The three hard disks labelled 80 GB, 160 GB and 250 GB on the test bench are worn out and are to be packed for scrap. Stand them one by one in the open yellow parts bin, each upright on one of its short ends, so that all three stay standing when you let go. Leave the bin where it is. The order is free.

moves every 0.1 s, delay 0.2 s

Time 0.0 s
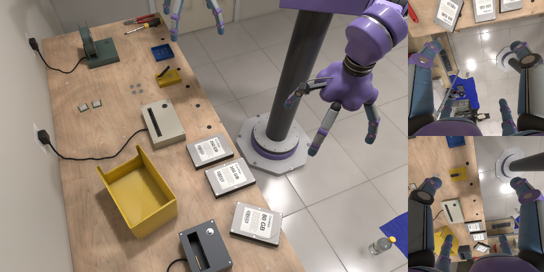C555 R490644473500600500584500446195t500390679i609500679m500609679r391500679 L581652369500600500415500553196t500610679i610500679m500390679r390500679

hold
Ri503500499r497500499
Ri513500494r487500494
Ri523500489r477500489
Ri526500486r474500486
Ri522500486r478500486
Ri516500488r484500488
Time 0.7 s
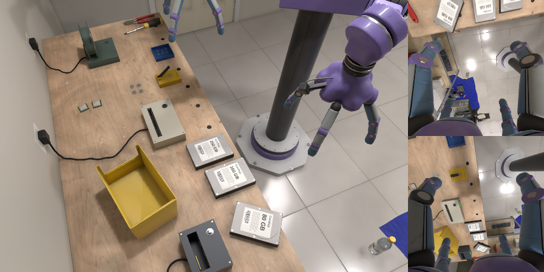C555 R490644473500600500584500446195t500390679i630500670m500609679r370500670 L581652369500600500416500553196t500610679i610500679m500390679r390500679

hold
hold
R499499499t500501500m500499500 L501500499
R494497496500499497500t500512500m500488500 L505500497500499500500
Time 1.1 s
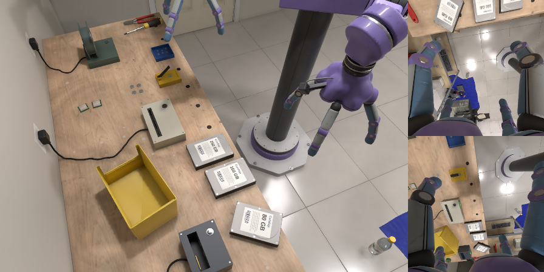C555 R490644473500600500584500446195t500390679i645500658m500609679r355500658 L581652369500600500416500553196t500610679i610500679m500390679r390500679

R488493491499497494500 L510500494500498500500
R481487482496496491500t500511500m500489500 L516501490500497500500
R477482474493495489500t500507499m500490499 L521501487500496500500
R474478466488495489500t500505500m500489500 L526501485500496499500
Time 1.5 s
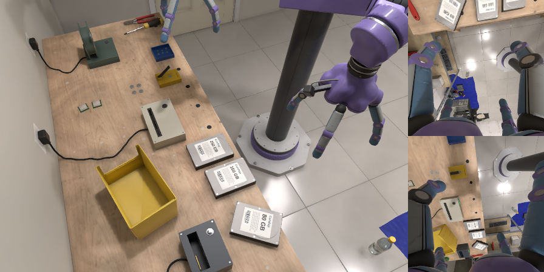C555 R486641469508600498586492450175t500402679i646500658m500597679r355500658 L585652367500600500414500551196t500610679i610500679m500390679r390500679

R473477461484495491500t500505500m500489500 L529501484500495499500
R474476459482496494500t500506500m500488500 L530501484500495499500
R475477457481497496500t500508500m500489500 L531501484500495500500
R476478457480497497500t500508500m500489500 L531501485500495500500
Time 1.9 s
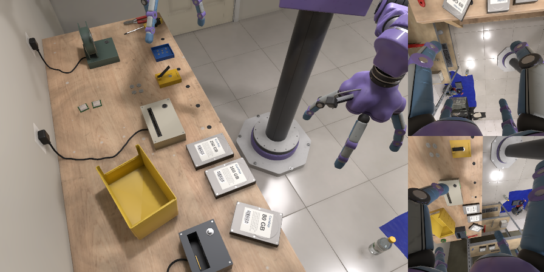C555 R475632453522595480587471461156t500409679i646500658m500585679r354500658 L597653360501600500411501545196t500610679i610500679m500390679r390500679

R476480458480498499500t500508500m500488500 L530501486500495499500
R475483459479500500500t500508500m500489500 L528500487499495499500
R475485460479501501500t500508500m500495500 L526500489499496499500
R474489463479502501500t500508500m500496500 L520501492500497499500
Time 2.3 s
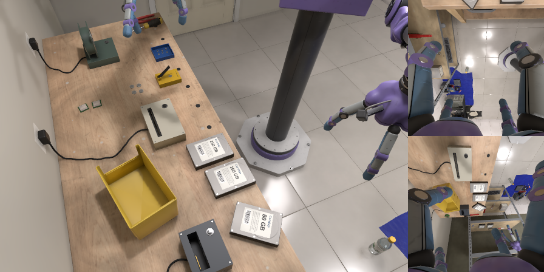C555 R465623434525586455588460474132t500420679i646500658m500571679r354500658 L610653353502600500408501538196t500610679i610500679m500390679r390500679

R474493465480503501500t500508500 L514500494500498500500
R474499467480505501500t500505500 L507500497
R474505469480506501500t500504500
R475513473480507500500t500501500m500499500 L500500500
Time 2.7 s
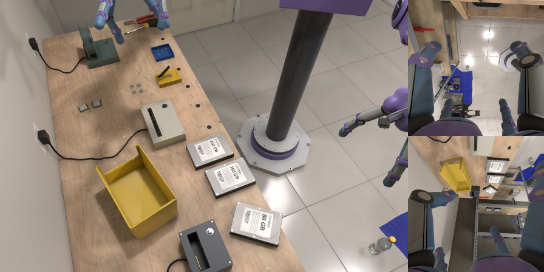C555 R454619418522570432588456483119t500429679i646500658m500567679r354500658 L616653351502600500406502535196t500610679i610500679m500390679r390500679

R478521476481509499500t500505500i498500502m500491499r502500502
R485530480482510497500t500503500i500500499m500499500r500500499
R493536483482510495500t500507499i498500501m500492499r502500501
R500539486483510493500t500501500i501500499m500504500r499500499
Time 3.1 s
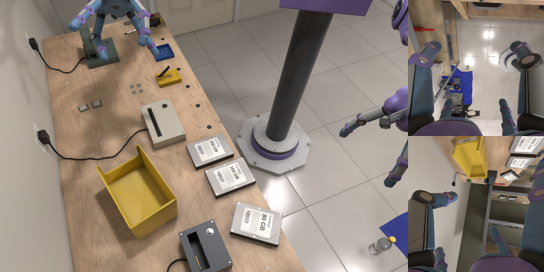C555 R444627407514549414586450485110t500433679i645500658m500562679r355500658 L616653351502600500406502535196t500610679i610500679m500390679r390500679

R507537488484510493500t500499500i505500496r495500496
R510532490484510493500i505500496r495500496
R512526491484510493500i503500497r497500497
R510520494486509494500
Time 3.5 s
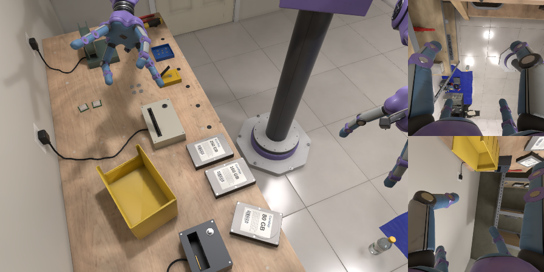C555 R445641402505527404578439487112t500434679i645500658m500565679r355500658 L616653351502600500406502535196t500610679i610500679m500390679r390500679

R508514497489509496500i501500499r499500499
R507511498491509496500i503500497r497500497
R508511499490510496500i504500496r496500496
R509512500489513495500
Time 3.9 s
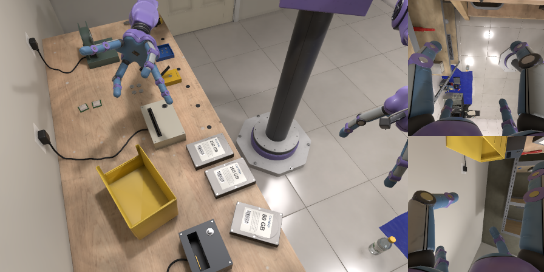C555 R448647400493510401572432488113t500433679i643500660m500566679r356500660 L616653351502600500406502535196t500610679i610500679m500390679r390500679

R510512500490515495500
R511511501491516495500i503500497r496500496
R513510502493517495500i503500497r497500497
R514510502495517495500
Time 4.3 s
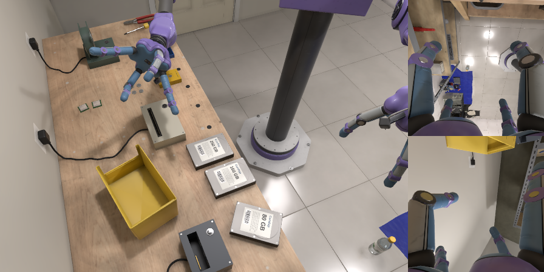C555 R451652400472497404564425484114t500433679i643500660m500566679r357500660 L616653351502600500406502535196t500610679i610500679m500390679r390500679

R518510501499516495500
R522510500502514494500i503500497
R526510499505512494500r497500497
R531509496508509495500
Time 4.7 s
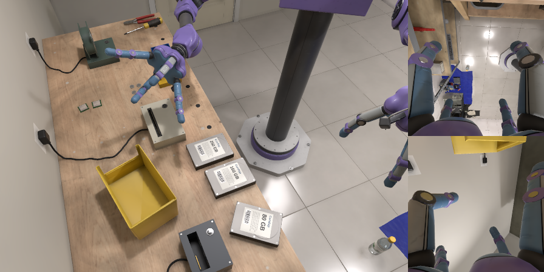C555 R457656401453497412555421474114t500433679i642500661m500566679r358500661 L616653351502600500406502535196t500610679i610500679m500390679r390500679

R536509493510506495500i503500497
R539511489513503494500r497500497
R541514484515501492500i503500497
R540517480517499491500i503500497r497500497
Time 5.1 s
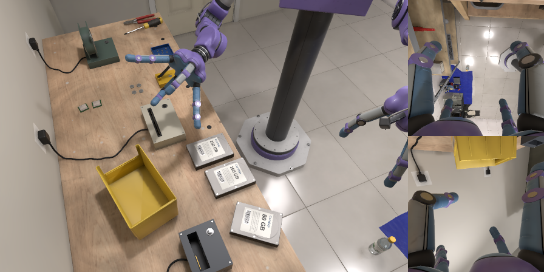C555 R470661399443512419545421458114t500433679i641500662m500566679r359500662 L616653351502600500406502535196t500610679i610500679m500390679r390500679

R539520479517497491500i503500497r497500497
R537522478517496492500i503500497r497500497
R537523476517495491500r494500494
R537524475517494491500
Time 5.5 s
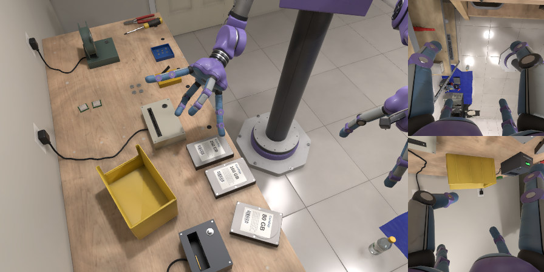C555 R489671390449541424536430438114t500433679i638500664m500566679r361500664 L616653351502600500406502535196t500610679i610500679m500390679r390500679

R537524476517494492500
R537524478517494492500
R538524478517494492500i506500495
R537524480518494493500
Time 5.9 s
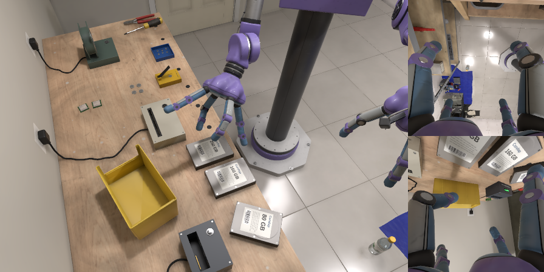C555 R506682379462564433535443426114t500433679i637500665m500566679r360500663 L616653351502600500406502535196t500610679i610500679m500390679r390500679

R537523482518495494500
R535523485518496495500i505500496
R534523488519497495500i505500496
R532521492519497496500i505500496
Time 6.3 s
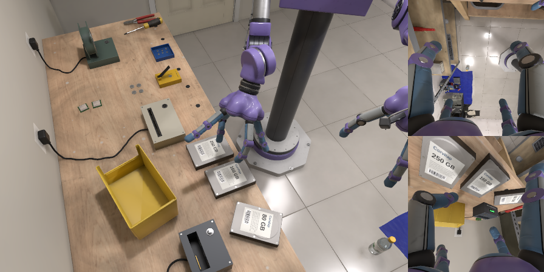C555 R522693372473582450536461415114t500433679i640500663m500566679r360500663 L616653351502600500406502535196t500610679i610500679m500390679r390500679

R530520495519498498500i504500496
R525519498518499500500i503500497
R520516501517500500500
R515512503514500501500
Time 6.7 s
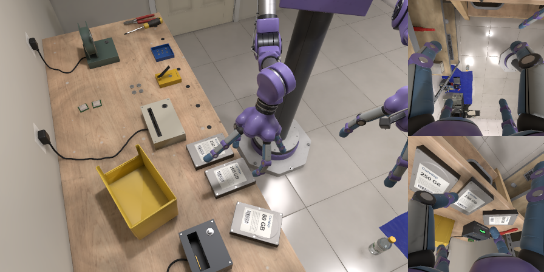C555 R535702370477594474538484409114t500433679i645500659m500566679r360500663 L616653351502600500406502535196t500610679i610500679m500390679r390500679

R509508503510500501500
R505504502506501501500
R501502501
hold
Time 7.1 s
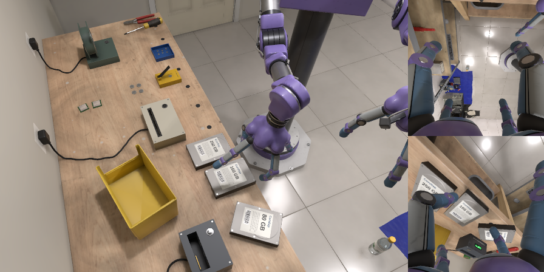C555 R539706372476596490537500407114t500433679i646500658m500566679r360500663 L616653351502600500406502535196t500610679i610500679m500390679r390500679

hold
R500500500
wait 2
R501507500500500501500
R503517501499500502500
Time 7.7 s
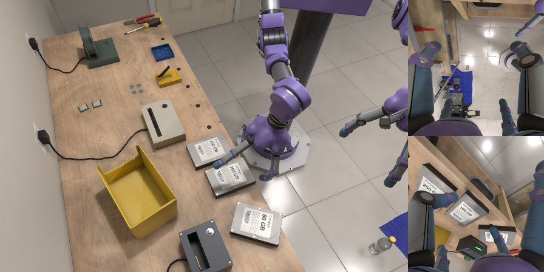C555 R539707372476597490537500407114t500433679i646500658m500566679r360500663 L616653351502600500406502535196t500610679i610500679m500390679r390500679

R502527500498500504500
R500531499498500505500
R496527498498500504500
R491519497498500503500t500502500m500498500
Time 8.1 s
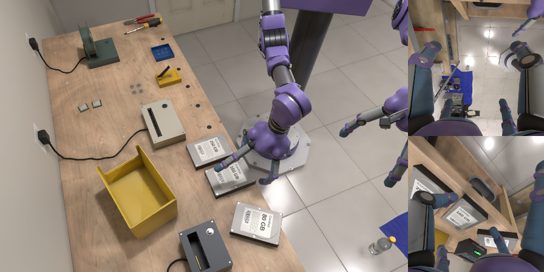C555 R540717372471595489537501407114t500433679i646500658m500566679r360500663 L616653351502600500406502535196t500610679i610500679m500390679r390500679

R488511496t500512500m500488500
R488505495
R492501496t500512500m500488500
Rt500501500m500499500
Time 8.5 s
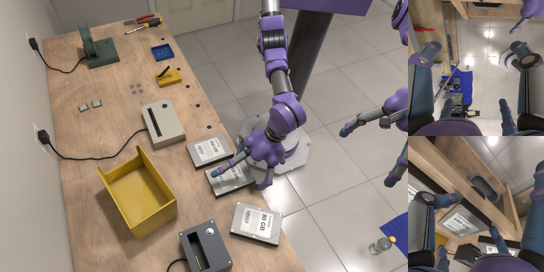C555 R535722370468594488537500407099t500441679i646500658m500559679r360500663 L616653351502600500406502535196t500610679i610500679m500390679r390500679

Rt500509498i496500503m499486497r496500497
Rt500517495i492500506m499475493r500500499
Rt500522493i492500506m499468490r504500503
Ri492500506r508500506
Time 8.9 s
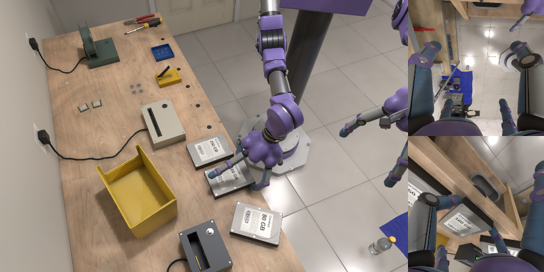C555 R535722370469594488537500407096t500442679i642500660m500558679r359500662 L616653351502600500406502535196t500610679i610500679m500390679r390500679

Rt500522494i492500506m500468490r508500506
R499495500500500501500i492500505r508500506
R497487500499500502500i492500505r508500505
R495477498498500504500i492500505r508500505
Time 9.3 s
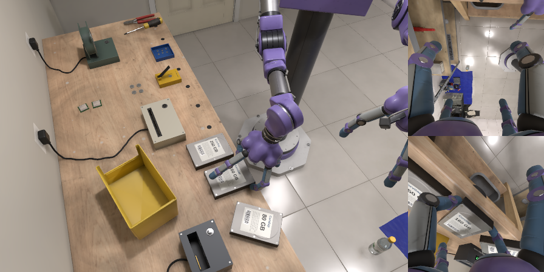C555 R535722370468594488537500407095t500443679i633500667m500558679r367500668 L616653351502600500406502535196t500610679i610500679m500390679r390500679

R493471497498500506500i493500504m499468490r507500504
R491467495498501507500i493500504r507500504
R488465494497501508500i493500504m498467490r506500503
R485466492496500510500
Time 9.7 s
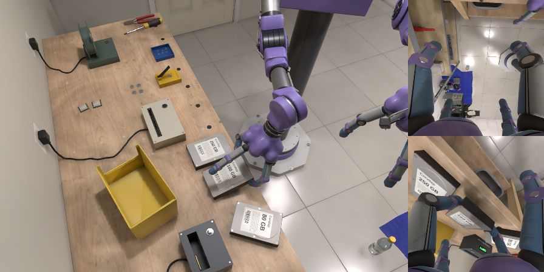C555 R531711369461591485536500407095t500443679i624500672m501558679r376500673 L616653351502600500406502535196t500610679i610500679m500390679r390500679

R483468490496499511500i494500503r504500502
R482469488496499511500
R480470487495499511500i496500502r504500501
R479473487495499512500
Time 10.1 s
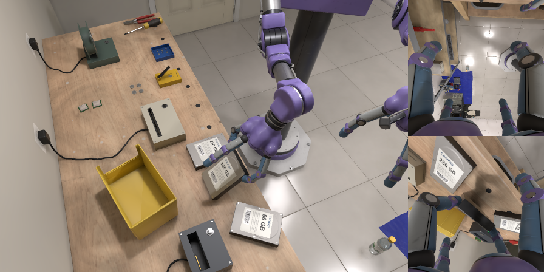C555 R525698365450585480537500407095t500443679i618500676m500557679r381500676 L616653351502600500406502535196t500610679i610500679m500390679r390500679

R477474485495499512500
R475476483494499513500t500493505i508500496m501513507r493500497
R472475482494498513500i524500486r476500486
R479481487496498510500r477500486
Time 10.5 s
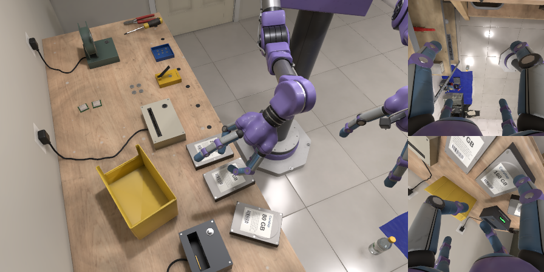C555 R513685358436572473538500408047t500462674i616500677m499529671r383500676 L616653351502600500406502535196t500610679i610500679m500390679r390500679

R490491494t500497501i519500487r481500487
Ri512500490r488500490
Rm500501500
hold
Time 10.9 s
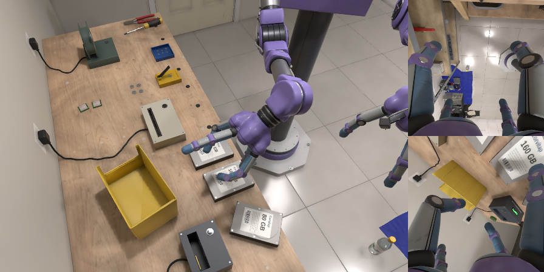C555 R507679354430565470540500408073t500453679i641500661m500546679r359500661 L616653351502600500406502535196t500610679i610500679m500390679r390500679

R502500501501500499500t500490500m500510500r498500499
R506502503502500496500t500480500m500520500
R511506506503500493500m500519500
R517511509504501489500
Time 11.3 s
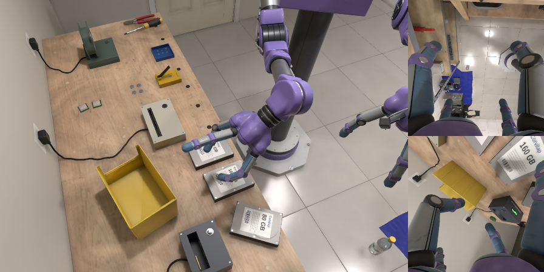C555 R508679355431566471540501408082t500449679i646500657m500550679r353500657 L616653351502600500406502535196t500610679i610500679m500390679r390500679

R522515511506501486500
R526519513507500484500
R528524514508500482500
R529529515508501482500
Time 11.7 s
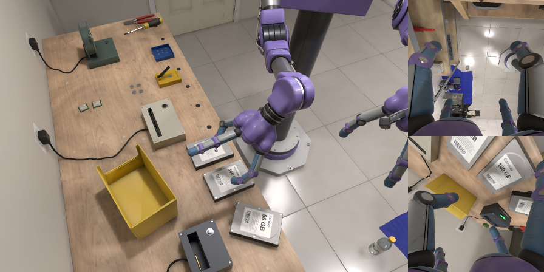C555 R518686360445580476539500408113t500434679i646500657m500566679r354500658 L616653351502600500406502535196t500610679i610500679m500390679r390500679

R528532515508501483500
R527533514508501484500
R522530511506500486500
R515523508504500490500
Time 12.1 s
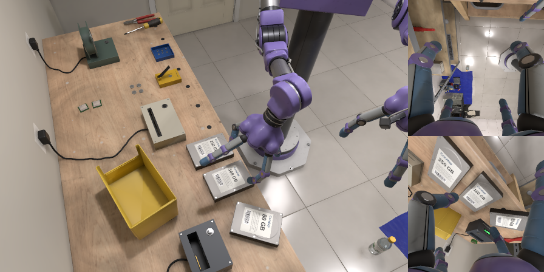C555 R531699366466593486538500408113t500434679i646500657m500566679r354500658 L616653351502600500406502535196t500610679i610500679m500390679r390500679

R509515506503500494500
R505507502
R502503501
hold
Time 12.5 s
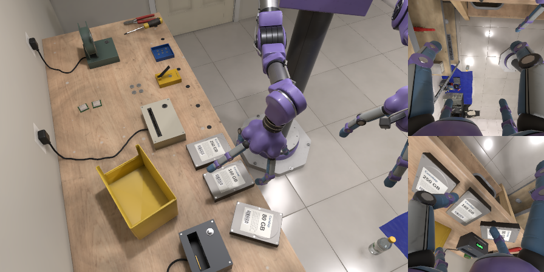C555 R536707368475596490538500408113t500434679i646500657m500566679r354500658 L616653351502600500406502535196t500610679i610500679m500390679r390500679

R500500500
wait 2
R502508501500500501500
R504517502499500502500
R504525503499499503500
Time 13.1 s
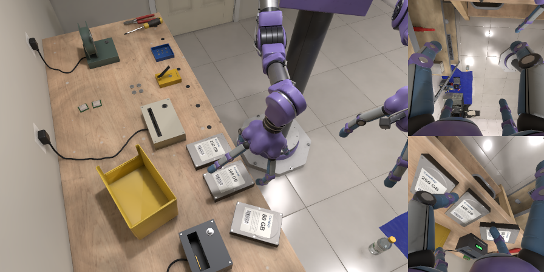C555 R536707368476596490538500408113t500434679i646500657m500566679r354500658 L616653351502600500406502535196t500610679i610500679m500390679r390500679

R503527502498499504500
R500524500498500504500
R497518499498500503500
R494512498
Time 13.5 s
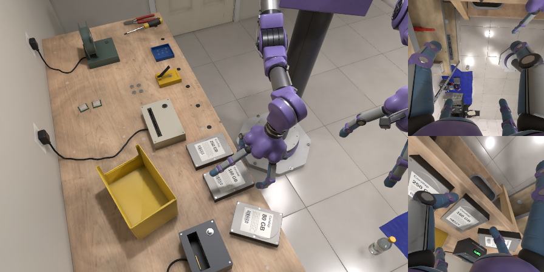C555 R537716369472595488539500408113t500434679i646500657m500566679r354500658 L616653351502600500406502535196t500610679i610500679m500390679r390500679

R492508497499500501500t500506500m500494500
R491503496t500512500m500488500
R491502497t500512500m500488500
R494501498t500503500m500488500
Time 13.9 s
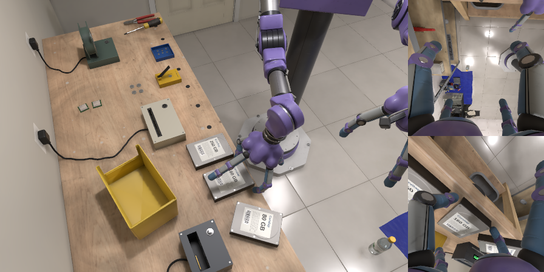C555 R534722368469594487539500408108t500436679i646500657m500564679r354500658 L616653351502600500406502535196t500610679i610500679m500390679r390500679

Rt500503499i500500501m500494499
Rt500512497i496500503m499482495r503500503
Rt500521494i493500506m499473491r507500506
Rt500523493i492500506m499469489r509500508
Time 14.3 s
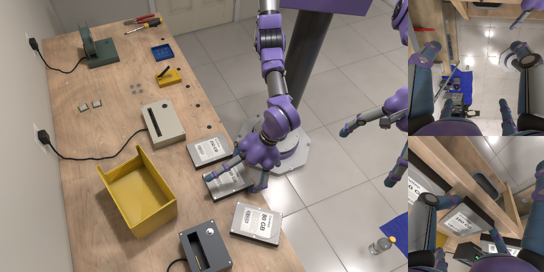C555 R533722367469594486539500408098t500440679i646500657m500558680r354500658 L616653351502600500406502535196t500610679i610500679m500390679r390500679

R500500500t500523493i492500506m499468489r508500507
R500499500500500501500i492500506m499468490r508500506
R499492500499500502500i492500505r508500506
R497484499498500504500i492500505r506500504
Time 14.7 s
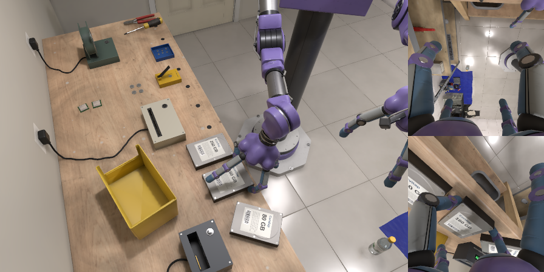C555 R532722367469594486539500408095t500443679i637500664m500557679r363500665 L616653351502600500406502535196t500610679i610500679m500390679r390500679

R494475499498500506500i492500505r506500504
R493470498497500508500i492500504r503500502
R490466496496501509500i493500504r503500502
R488466495496501510500i493500504r503500502
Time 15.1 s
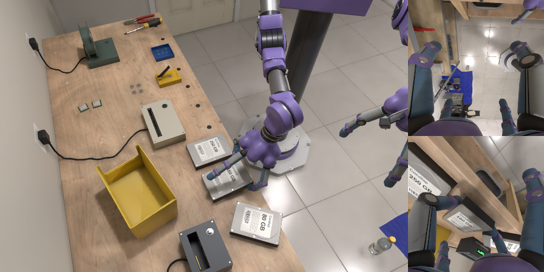C555 R531717367464592484539500408095t500443679i629500670m501557679r370500671 L616653351502600500406502535196t500610679i610500679m500390679r390500679

R485466493496500511500r502500501
R483469492495500512500i495500503
R481469491495500512500i495500503
R479471490495500512500r502500501
